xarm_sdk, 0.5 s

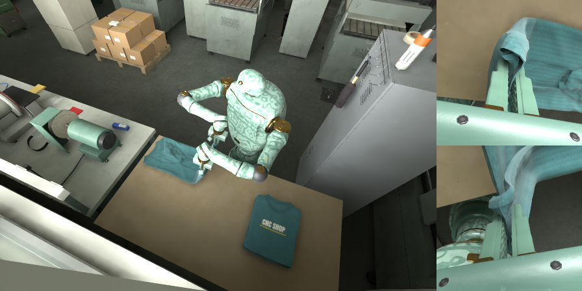R 339 -5 233, 5 -9 -99, 50 -86 11, 7. L 515 91 213, 5 -10 -99, 51 -86 11, 5. Base. Camera 825 604 1283, -37 -45 -81, -79 62 2
right.set_servo_cartesian([339.5, -4.9, 233.3, 173.9, 0.3, 29.8])
right.set_gripper_position(53)
left.set_servo_cartesian([515.1, 91.0, 213.1, 173.7, 0.4, 30.5])
left.set_gripper_position(40)
base.move(0.0, 0.0, 0.0)

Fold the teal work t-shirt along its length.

right.set_servo_cartesian([326.1, 49.9, 233.6, 173.9, 0.0, 35.0])
right.set_gripper_position(59)
left.set_servo_cartesian([492.3, 160.7, 213.1, 174.2, 0.4, 36.0])
left.set_gripper_position(31)
base.move(9.1, -23.4, -4.9)
